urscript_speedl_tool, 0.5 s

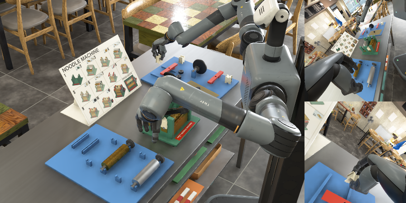R 38 1074 1899, 0 100 1, -74 0 67, 19, tips 16 29 123, 25 64 125, 6 65 125, -14 58 121. L 0 831 966, 1 100 0, 25 0 -97, 41, tips 16 -18 124, 26 -75 125, 6 -76 124, -15 -75 121. Base. Camera 1172, 0 59 81, 100 0 0

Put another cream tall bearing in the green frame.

speedl(in_tool([0.100, -0.079, -0.151, 0.00, 0.00, -0.40]), a=5) # right
rq_move(245) # right
set_thumb([0.000, 0.000, 0.000]) # right
set_index([0.000, 0.000, 0.000]) # right
set_middle([0.000, 0.000, 0.000]) # right
set_ring([0.000, 0.000, 0.000]) # right
speedl(in_tool([0.000, 0.000, 0.000, 0.00, 0.00, 0.00]), a=5) # left
rq_move(145) # left
set_thumb([0.000, 0.000, 0.000]) # left
set_index([0.000, 0.000, 0.000]) # left
set_middle([0.000, 0.000, 0.000]) # left
set_ring([0.000, 0.000, 0.000]) # left
set_base([0.000, 0.000, 0.000])
